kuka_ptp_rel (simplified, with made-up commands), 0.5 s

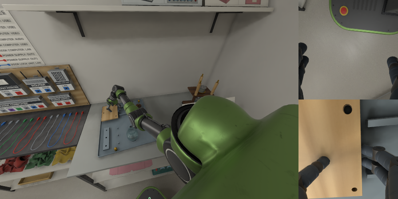R joints 13 53 43 39 -84 107, 766 -312 799, 1 0 -100, -51 -86 -1, 48, tips 0 -37 145, 12 28 147, -12 28 147. L joints -1 -55 130 0 -108 1, 74 221 618, 12 0 -99, -99 0 -12, 126, tips 0 75 145, 12 -74 147, -12 -74 147. Torso joints 478. Base. Head -47 41. Camera 89 -62 1492, 52 -55 -65, -73 -68 0

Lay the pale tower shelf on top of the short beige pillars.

R: PTP_REL {A1 0.06, A2 -0.17, A3 0.37, A4 0.01, A5 -0.16, A6 0.06}
R: GRIP(30.3)
R: SET_thumb({thumb_x 0.0, thumb_y 28.4, thumb_z -8.4})
R: SET_index({index_x 0.0, index_y -18.8, index_z -6.1})
R: SET_middle({middle_x 0.0, middle_y -18.4, middle_z -6.1})
L: PTP_REL {A1 -0.05, A2 -0.09, A3 0.02, A4 0.02, A5 0.11, A6 0.05}
